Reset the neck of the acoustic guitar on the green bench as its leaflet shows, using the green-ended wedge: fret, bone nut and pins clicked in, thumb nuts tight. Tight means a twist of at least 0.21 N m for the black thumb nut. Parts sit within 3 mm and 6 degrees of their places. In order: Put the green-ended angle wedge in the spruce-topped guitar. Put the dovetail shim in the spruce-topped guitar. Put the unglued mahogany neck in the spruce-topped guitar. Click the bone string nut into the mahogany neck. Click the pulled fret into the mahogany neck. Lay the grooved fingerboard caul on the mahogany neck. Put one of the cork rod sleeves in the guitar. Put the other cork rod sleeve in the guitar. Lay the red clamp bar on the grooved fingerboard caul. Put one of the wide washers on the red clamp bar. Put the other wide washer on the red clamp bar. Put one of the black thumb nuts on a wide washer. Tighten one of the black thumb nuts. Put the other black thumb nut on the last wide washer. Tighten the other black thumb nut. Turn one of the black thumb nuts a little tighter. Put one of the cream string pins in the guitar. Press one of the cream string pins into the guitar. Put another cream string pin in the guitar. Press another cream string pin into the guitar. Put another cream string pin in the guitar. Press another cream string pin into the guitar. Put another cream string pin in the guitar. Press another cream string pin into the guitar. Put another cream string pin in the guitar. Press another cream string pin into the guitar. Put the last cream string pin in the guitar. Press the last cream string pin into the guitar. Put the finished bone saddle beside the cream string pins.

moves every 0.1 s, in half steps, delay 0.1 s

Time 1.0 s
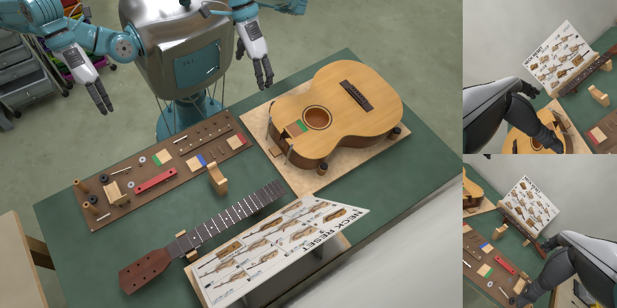C564 R413673379500600500554500416096t515488623i521606624m504606625e348660435 L512671396500600500446500584096t515512623i521394624m504394625e543664458

hold
R500494500 L500494502
R498482502e495494488 L498482502e496484504
R498468504e489482481 L498466504e491470507
R498454504e491466485 L496452504498500500500e487460507
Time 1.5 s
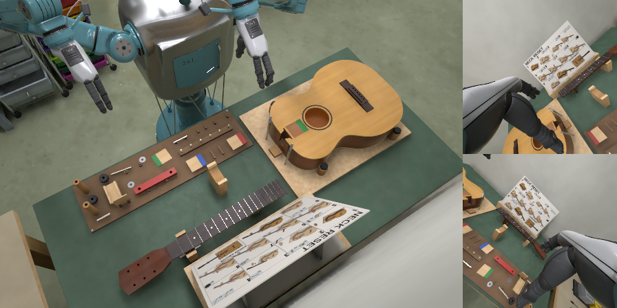C564 R413669379500600500554500416096t515488623i521606624m504606625e347658433 L511667396500600500446500584096t515512623i521394624m504394625e542661458

R498446504498500500500e497456492 L498444502e483458507
R500448500e498454496 L500448500e484458505
R500456498e498456498 L500458500e488462505
R500462500e498458498 L500462500e490466505
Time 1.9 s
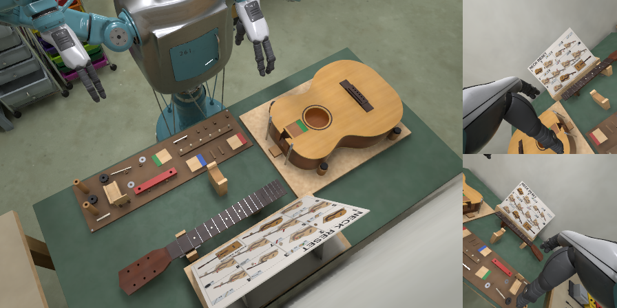C564 R413659380500600499554499416096t515488623i521606624m504606625e347649432 L511656397500600499446500584096t515512623i521394624m504394625e538652460

R502462500e498460498 L502462498e490468503
R502460500e498458498 L502460498e488466503
R500460498e498458498 L500462498e490466503
R500460498e498458498 L500462498e490466503
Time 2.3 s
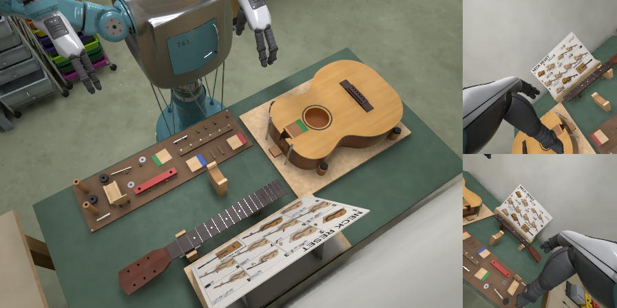C564 R413650380500600499554499416096t515488623i521606624m504606625e346640432 L511648397500600499446500584096t515512623i521394624m504394625e536645461

R502466496502500500500e498460496 L502466498e490468501
R502476496e496466494 L502476498e496474502
R502488496e494482494 L502490496502500500500e500486500
Re496496496
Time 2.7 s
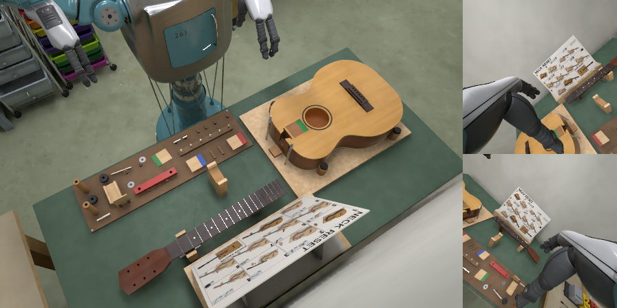C564 R413645379500600500554500416096t515488623i521606624m504606625e346633431 L512643396500600500446500584096t515512623i521394624m504394625e535639461

hold
R500500500
hold
hold
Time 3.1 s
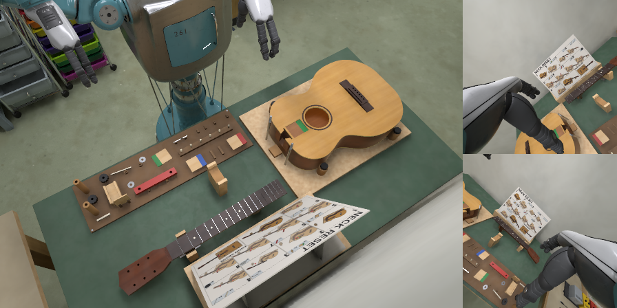C564 R413645379500600500554500416096t515488623i521606624m504606625e346633430 L512643396500600500446500584096t515512623i521394624m504394625e535639461

B507505498
B519513496
B529520493
B531522493
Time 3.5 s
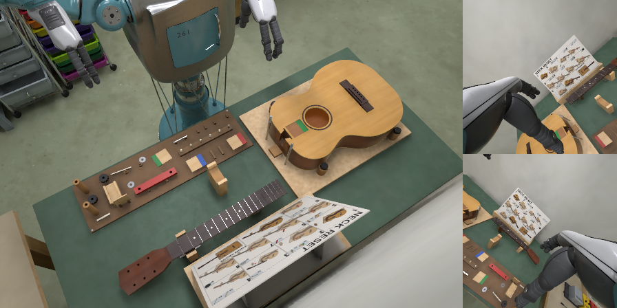C564 R417645377500600500554500416096t515488623i521606624m504606625e349633429 L515642394500600500447500585096t515512623i521394624m504394625e538639459

B525518494
B512509497
hold
hold
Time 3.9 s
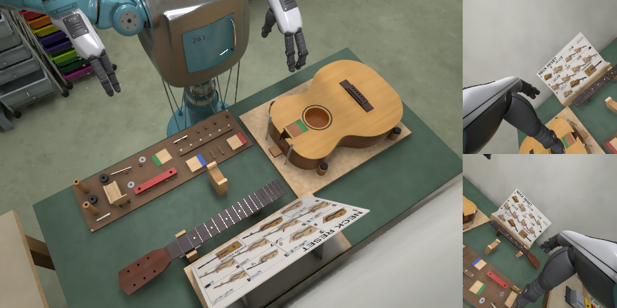C564 R427645373500600500552500415096t515488623i521606624m504606625e360633426 L525643388500600500448499585096t515512623i521394624m504394625e550639453

hold
hold
hold
hold
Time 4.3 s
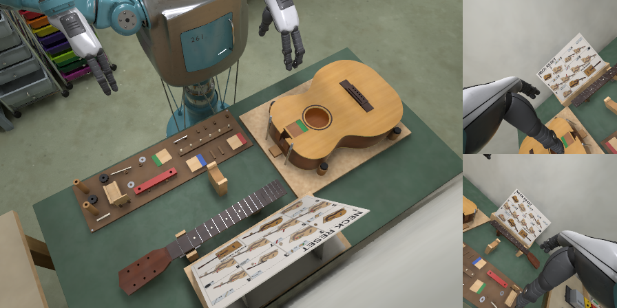C564 R426645373500600500552500415096t515488623i521606624m504606625e359633426 L525643388500600500448500585096t515512623i521394624m504394625e549639453

hold
hold
hold
hold
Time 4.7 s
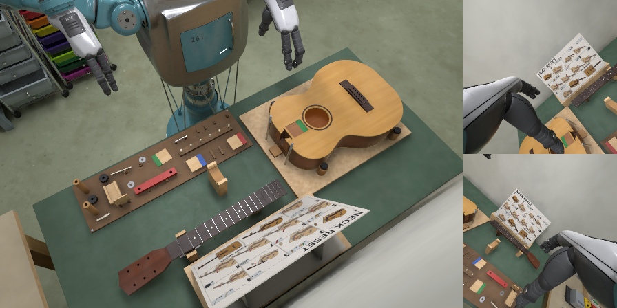C564 R426645373500600500552500415096t515488623i521606624m504606625e359633426 L525643388500600500448500585096t515512623i521394624m504394625e549639453

Ri498500500m500488501
Ri496500500m500457488
Ri495500500m501441464
Ri496500500m502454454
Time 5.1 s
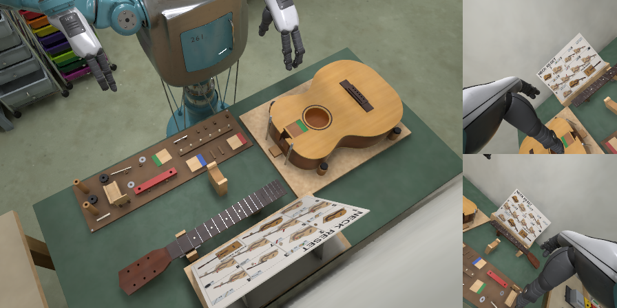C564 R426645373500600500552500415082t515488623i518606624m504566614e359633426 L524643388500600500448500585096t515512623i521394624m504394625e549639453

Rm502478464
hold
Rm500498493
Rm500499495
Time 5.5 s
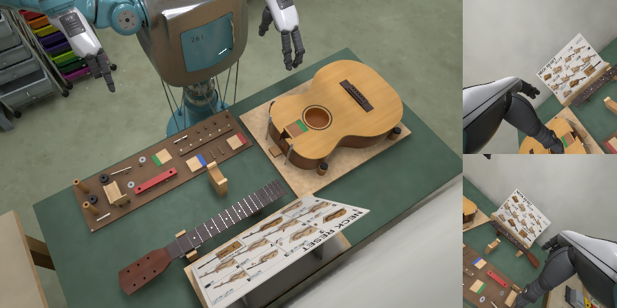C564 R426645373500600500552500415072t515488623i516605624m506544579e359633426 L524643388500600500448500585096t515512623i521394624m504394625e549639453

R500508500500494500500t500502501i500498501 L506508504500502500500
R502524502500482500500 L519522515500508500500e543506519
R504544502500466500500t500504501i500495501 L536542527500514500500e575514538
R508562505500452500500t500502501i500499500 L553558540500518500500e598522557
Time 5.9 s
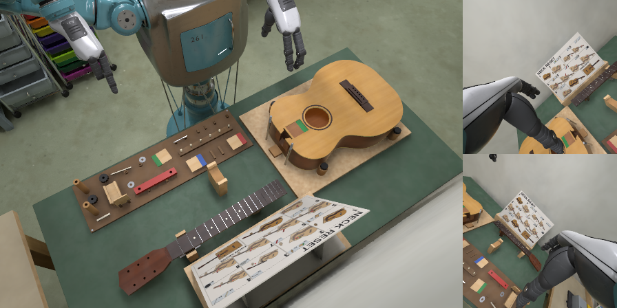C564 R426650374500600500563500422068t515490624i516602625m506543575e357639423 L528647391500600500452500588096t515512623i521394624m504394625e558641457

R508574505500442500500t500509503i500493502m500500499 L561570549500522500500e605526574
R506580504500438500500t500502500i500502499 L564574553502524502500e600532583
R506580504500436500500t500506500i500497499 L564576551502524502500e587548576
R508580505500436502500t500504501i500498500 L564576551502524502500e577562574
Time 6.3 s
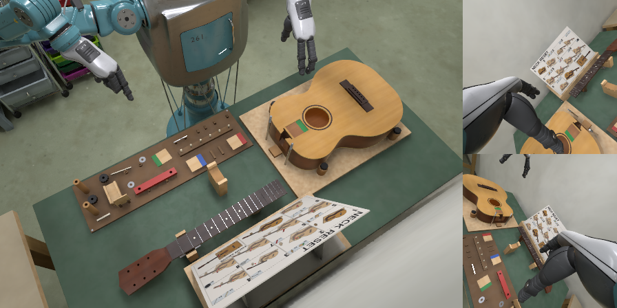C564 R428666375501600500590499457060t515495625i516597626m506543574e355660411 L542663402500600500468500595096t515512623i521394624m504394625e579649472

R508580505502438502500t500506501i500496501m500500499 L564576551502524500500
R506582506502438502500t499498499i499501499m500500501 L566574551500524500500
R506582506500438500500t500503499i500496499m500500501 L564576551500524500500
R506582504500436500500t500505497 L564576551500522500500
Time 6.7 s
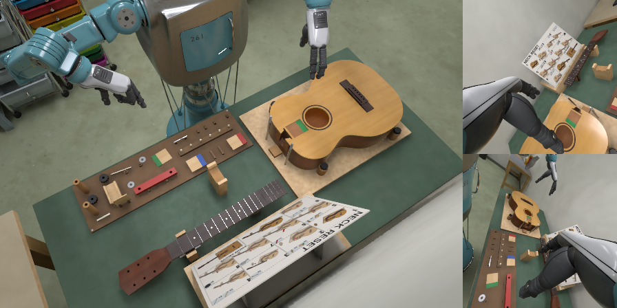C564 R429683376501600500600499502055t515498625i515594627m506543574e359680403 L556679413500600500485501599096t515512623i521394624m504394625e591663490

R506580504500436502500t500508494 L564576551502522500500
R506580506500438502500t500510489i500494491 L564574553502524502500
R508580507500438500500t500510486i500490485e519530485 L564574551500524502500
R508580505500436500500t500503493e521526483 L566576551500524500500
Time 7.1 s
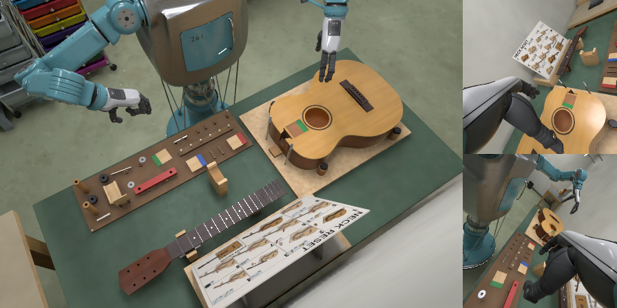C564 R431701377500600500588500547037t516511615i516583619m506543574e363688400 L569695423500600500503500600096t515512623i521394624m504394625e596674510

R506580504500436500500t500503493e523520482 L564576551500524500500
R506580504498438500500t500504497i500500501m500500499e527522482 L563572549500522500500
R506580504498438502500t499502497i500500498m500501500e530520480 L555564544500520500500
R508580505498438502500t500500499m500501500e530514478 L542548533500516500500
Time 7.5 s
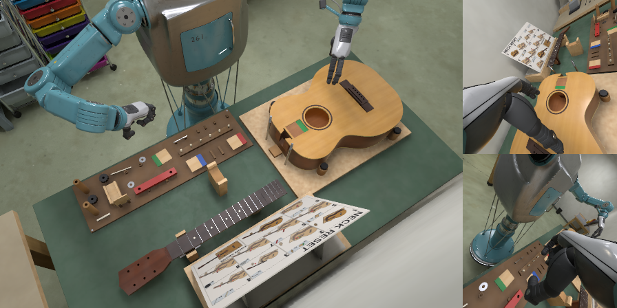C564 R432718378500600500557500582032t515515609i516580612m506544574e369693396 L582711434500600499519501598096t515512623i521394624m504394625e595678527

R508580505500438500500m500500501e530512478 L527532520502510498500
R506580504500436500500e532512478 L513514509
R506580504500436500500m500499500e534508478
R508580505500438500500e536508479
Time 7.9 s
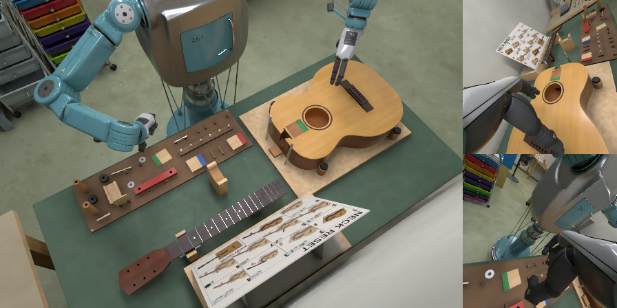C564 R433735379500600500514500599033t516514609i516580609m506544575e376695391 L586715436500600500523500597096t515512623i521394624m504394625e594679530

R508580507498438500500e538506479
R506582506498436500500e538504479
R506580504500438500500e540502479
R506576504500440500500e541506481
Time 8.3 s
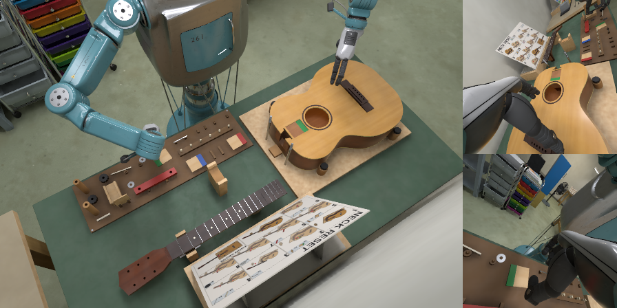C564 R435753380500600500468500595032t516514609i516580609m506543574e384697386 L586715436500600500523500597096t515512623i521394624m504394625e594679529

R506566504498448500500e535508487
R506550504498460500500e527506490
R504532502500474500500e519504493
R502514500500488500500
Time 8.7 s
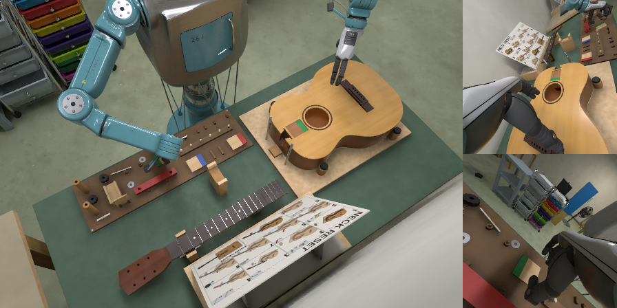C564 R436764380500600500441500581032t516514609i516580609m506543574e390698384 L586715436500600500523500597096t515512623i521394624m504394625e594679529

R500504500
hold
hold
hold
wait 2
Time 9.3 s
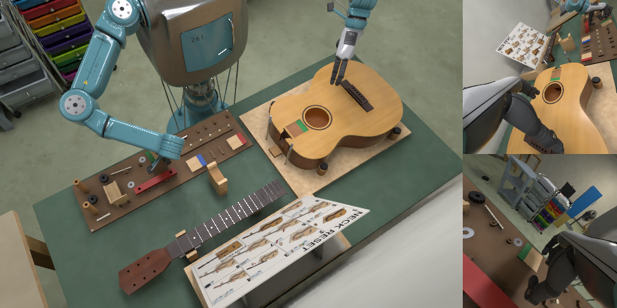C564 R436764380500600500440500580032t516514609i516580609m506543574e391698384 L586715436500600500523500597096t515512623i521394624m504394625e594679529

R485500509
R473500516
R469500518500502500500 L498500500
R473500516
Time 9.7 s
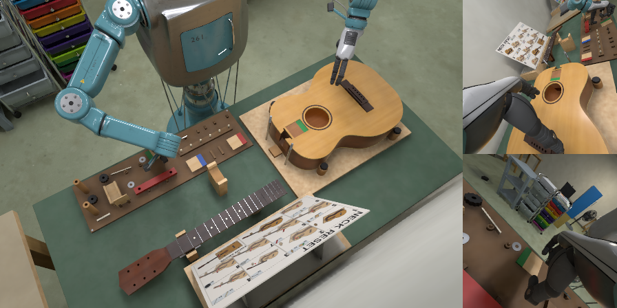C564 R431764383500600500441500580033t516514609i516580609m506543574e386697385 L586715436500600500523500597096t515512623i521394624m504394625e594679529

R483500509
R496500504
hold
hold
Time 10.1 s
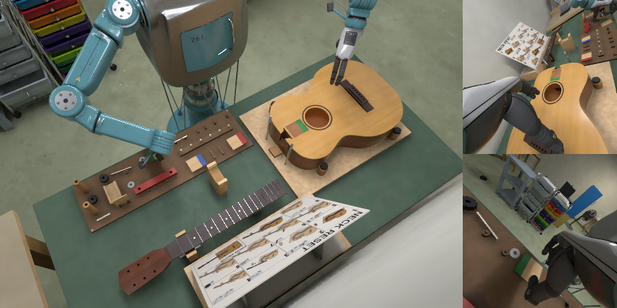C564 R430764384500600500441500581033t516514609i516580609m506543574e384697386 L586715436500600500523500597096t515512623i521394624m504394625e594679529

hold
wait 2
R500518500500500498500
R498536502
R498540502
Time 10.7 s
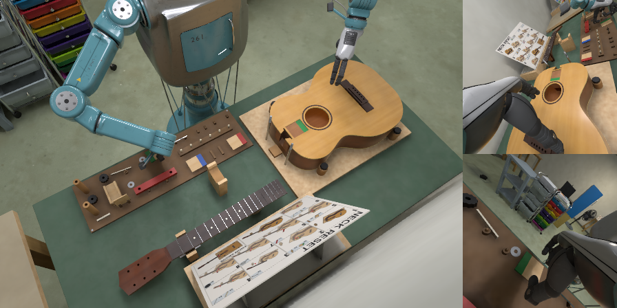C564 R429768385500600500441500581033t516514609i516580609m506543574e384698387 L586715436500600500523500597096t515512623i521394624m504394625e594679529

R500532502
R500518500
R500506500
hold
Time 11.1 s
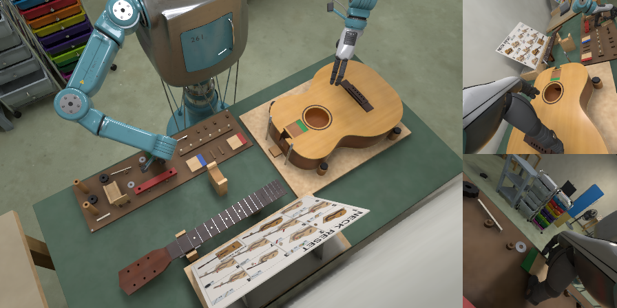C564 R429772385500600500441500581032t516514609i516580609m506543574e385700387 L586715436500600500523500597096t515512623i521394624m504394625e594679529

Rt500503498i500497498
Rt501505498i501495499
Ri501495499
Rt501504499i501496500
Rt500501499i500499499
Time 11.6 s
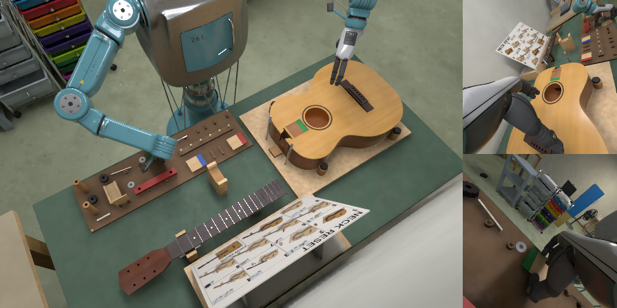C564 R429772385500600500441500581027t516517607i516576608m506543574e385700387 L586715436500600500523500597096t515512623i521394624m504394625e594679529

R500498500t500504499i500496499m500500498
R500494500t500505499i501495498m500500497
R500486500i501495498m500500497
R500478500m500500497
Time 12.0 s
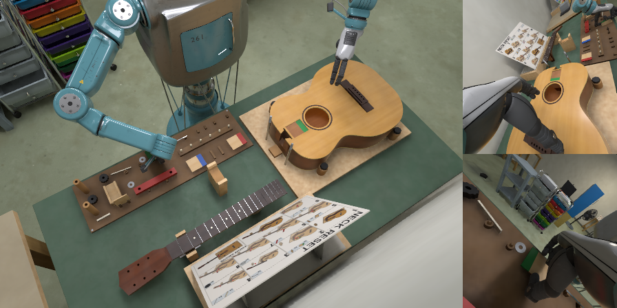C564 R429771385500600500441500581027t516517607i516577608m506543572e385700387 L586715436500600500523500597096t515512623i521394624m504394625e594679529

R500474500m500500497
R500474500m500500497
R500484500
Rm500500497
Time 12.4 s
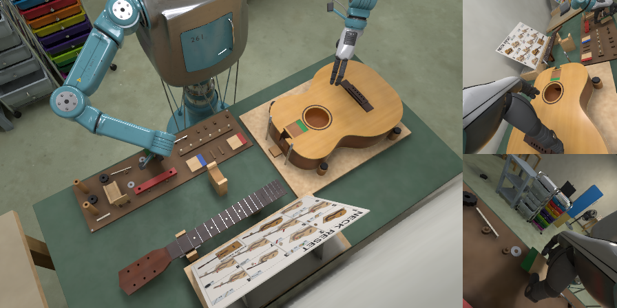C564 R429766385501600500441500581027t516517607i517577608m506543569e384697387 L586715436500600500523500597096t515512623i521394624m504394625e594679529

R500500500
hold
R504498500500502500500i500495499m500500497
R520492501500514500500
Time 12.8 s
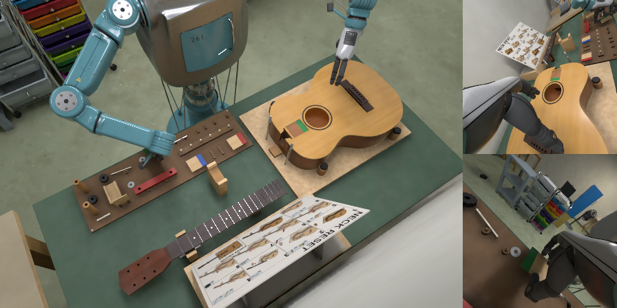C564 R430766385500600500441500581027t516517607i517577608m506543566e384698387 L586715436500600500523500597096t515512623i521394624m504394625e594679529

R538484503500528500500
R560474506500544500500m500501498
R576468508500556500500
R584464508500562502500
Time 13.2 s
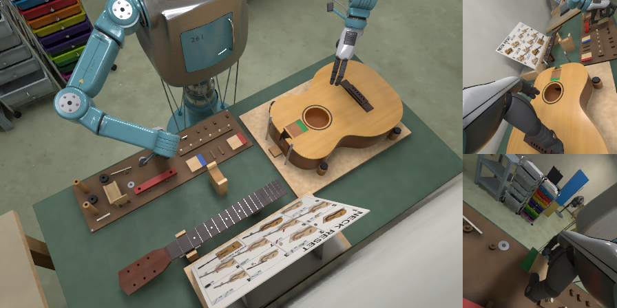C564 R441761386500600500468500595028t516517607i516577608m506544563e388698385 L586715436500600500523500597096t515512623i521394624m504394625e594679529

R588464508500562500500e529496488
R588462508500564500500e527494488
R586462508500564500500e521496491
R586464508500564500500e519498493
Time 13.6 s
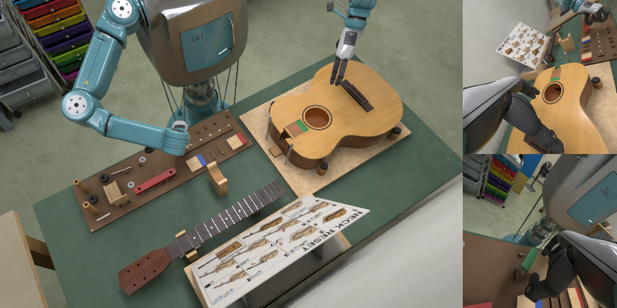C564 R460753387499600500514501599028t516517607i516577608m506544563e394698382 L586715436500600500523500597096t515512623i521394624m504394625e594679529

R586464508500564498500
R586464508500564498500
R586462508500564500500
R586462508500564500500
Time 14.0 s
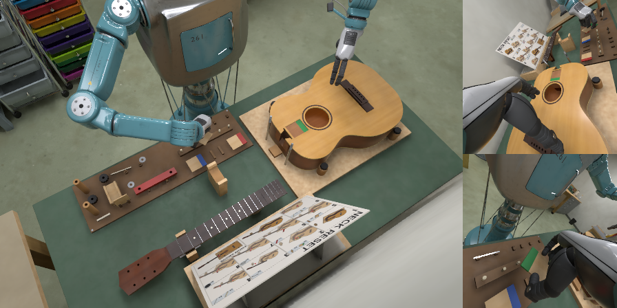C564 R476746389498600500553501585028t516517607i516577608m506544563e397698381 L586715436500600500523500597096t515512623i521394624m504394625e594679529

R586464508500564500500
R588464508498564498500
R588464508498564498500e541484487
R588462508500564498500
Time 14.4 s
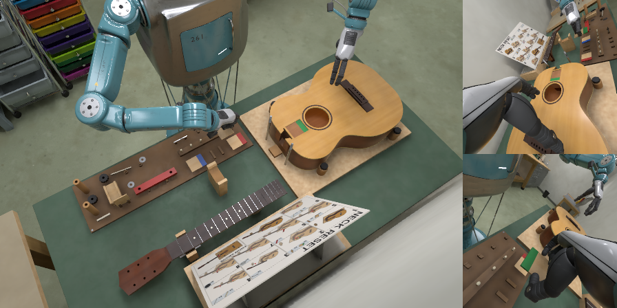C564 R497737391498600501588501547028t516517607i516577608m506544563e407695378 L586715436500600500523500597096t515512623i521394624m504394625e594679529

R586462508500564500500
R586464508498564500500
R586464506498564500500
R588470506498566500500
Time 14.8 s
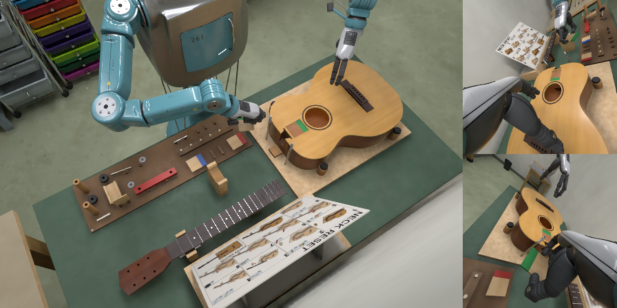C564 R513730392498600502600502508028t516517607i516577608m506544563e417693377 L586715436500600500523500597096t515512623i521394624m504394625e594679529

R588480508498566498500
R586490508498564498500
R586498506498564500500
R586512506498564500500
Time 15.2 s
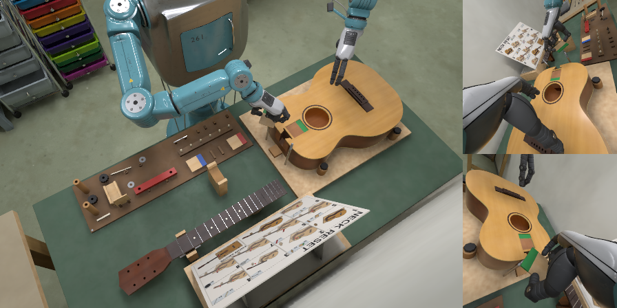C564 R531726394499600504592502461028t516517607i516577608m506544563e437691379 L586715436500600500523500597096t515512623i521394624m504394625e594679529

R584530508498562500500
R578550508498560500500e596512559
R570564507498554500500e586508562
R554560504496540500500e564500553
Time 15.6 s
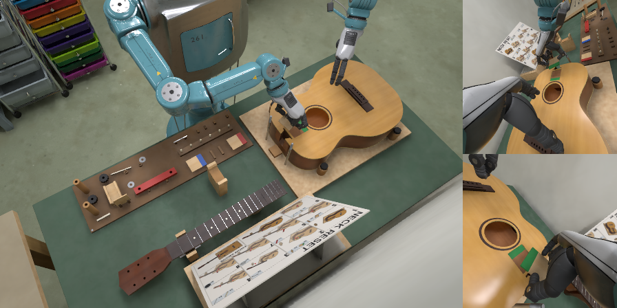C564 R548734395501600505566503425028t516517607i516577608m506544563e459692389 L586715436500600500523499597096t515512623i521394624m504394625e594679529

R534546500496526500500e543502539
R516524499498514498500e521504520
R504510500
R500502498498500500500
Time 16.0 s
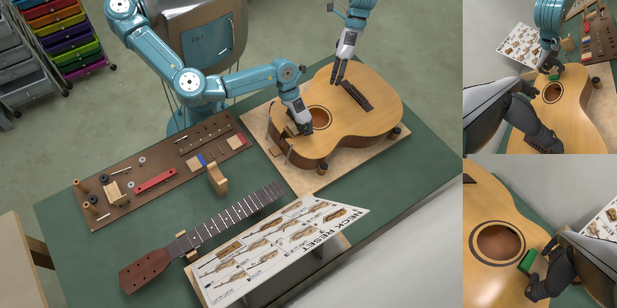C564 R555742396502600504553502415028t516518607i516577608m506544563e469692398 L586715436500600500523500597096t515512623i521394624m504394625e594679529

Rt499505499m500501500
hold
hold
hold
